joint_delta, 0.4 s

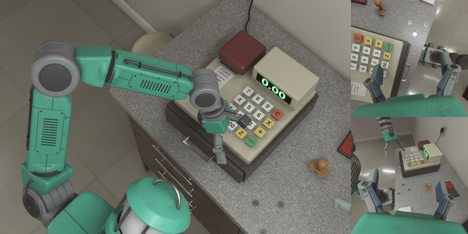R joints 132 60 71 92 -21 -65 145, 502 -263 404, 14 88 -46, 92 -29 -27, 116. L joints 151 16 42 104 -17 -48 158, 453 51 254, 5 -38 -92, -89 -44 13, 116. Torso joints 327. Camera 32 -224 1439, 29 33 -90, 69 -72 -4

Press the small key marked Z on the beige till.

R499500500498500499499500 L582557480615489626522500
